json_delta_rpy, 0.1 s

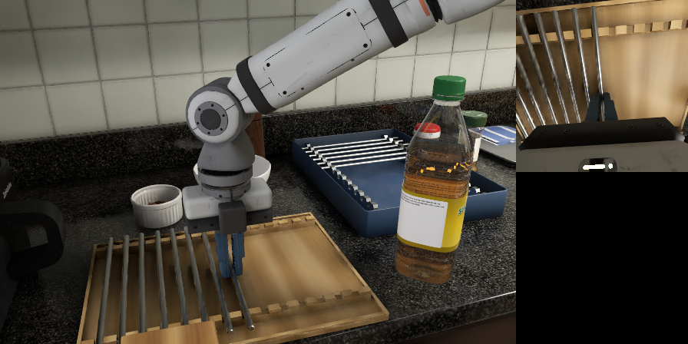R 417 598 936, 0 0 -100, -3 -100 0, 7. Base. Camera -90 693 1294, 89 -24 -39, -28 -96 -3

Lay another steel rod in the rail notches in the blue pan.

{"arm": {"position": {"x": 0.2, "y": -1.0, "z": 19.7}, "grip": 0.00}}
